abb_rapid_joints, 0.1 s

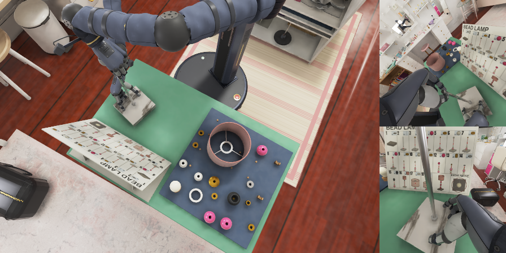R joints 55 24 -95 74 39 -16 77, 553 33 42, -13 57 -81, 97 23 1, 55, tips 20 -1 125, 16 95 126, 6 43 73, -10 41 64, -21 39 58. L joints 101 -1 -111 64 100 -112 165, 546 53 308, 0 0 -100, 27 -96 0, 0, tips 15 -38 124, 16 -57 126, 7 -44 72, -10 -40 64, -21 -39 58. Torso joints 740. Base. Camera 602 554 1081, -18 -24 -95, -80 60 0
T_ROB_R: MoveAbsJ [55.0,23.6,-95.5,74.3,38.7,-15.6,77.1], vmax, fine, tool0;
T_ROB_R: g_MoveTo 54.9;
T_ROB_R: Set_thumb [19.8,-0.7,125.1];
T_ROB_R: Set_index [16.5,95.2,126.2];
T_ROB_R: Set_middle [6.2,43.4,72.6];
T_ROB_R: Set_ring [-9.9,40.8,64.3];
T_ROB_R: Set_little [-20.9,39.2,58.2];
T_ROB_L: MoveAbsJ [100.9,-0.8,-111.2,64.0,100.5,-112.2,165.1], vmax, fine, tool0;
T_ROB_L: g_MoveTo 0.0;
T_ROB_L: Set_thumb [15.1,-38.0,124.2];
T_ROB_L: Set_index [16.2,-57.2,125.9];
T_ROB_L: Set_middle [6.7,-44.0,71.9];
T_ROB_L: Set_ring [-9.6,-40.4,64.4];
T_ROB_L: Set_little [-21.3,-39.0,57.8];
Set_torso [739.5];
Set_base [0.0,0.0,0.0];

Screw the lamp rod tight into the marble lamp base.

T_ROB_R: MoveAbsJ [54.3,22.6,-96.0,72.5,38.7,-15.2,76.9], vmax, fine, tool0;
T_ROB_R: g_MoveTo 56.4;
T_ROB_R: Set_thumb [14.9,-2.1,124.6];
T_ROB_R: Set_index [15.4,95.0,125.8];
T_ROB_R: Set_middle [6.2,43.4,72.3];
T_ROB_R: Set_ring [-9.9,40.9,63.6];
T_ROB_R: Set_little [-20.9,39.2,57.8];
T_ROB_L: MoveAbsJ [104.2,3.3,-112.5,78.5,89.6,-104.0,147.9], vmax, fine, tool0;
T_ROB_L: Set_thumb [17.0,-53.7,118.4];
T_ROB_L: Set_index [19.7,-38.0,118.9];
T_ROB_L: Set_middle [6.7,-44.0,68.9];
T_ROB_L: Set_ring [-9.6,-40.4,61.4];
T_ROB_L: Set_little [-20.2,-39.0,55.9];
